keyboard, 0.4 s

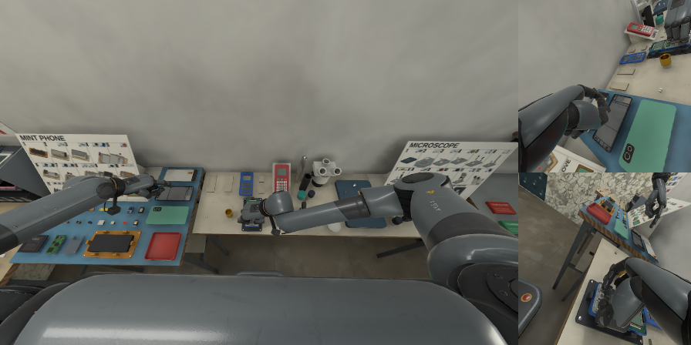R -33 723 238, 0 100 -2, -99 0 17, 7, tips 18 29 108, 25 61 109, 6 44 67, -13 41 60. L -410 616 310, 0 100 1, -58 1 -81, 0, tips 35 -77 95, 30 -110 121, 6 -40 65, -13 -37 59. Base. Camera 757, 0 83 56, 100 0 0

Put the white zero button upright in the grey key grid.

R> d1 r11 z5 thumb -1 -2 -1 index 0 4 0 middle 0 0 4 ring 0 -1 4
